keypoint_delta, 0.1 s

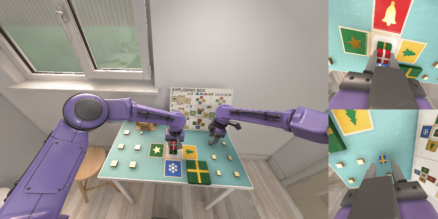R 293 557 397, -1 100 0, 6 0 100, 44. L 53 563 355, -1 100 0, 100 1 -6, 33. Base. Camera 625, 0 64 77, 100 0 0

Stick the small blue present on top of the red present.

R500501500500501500500501500 L499502501496500500505500499 B500500500
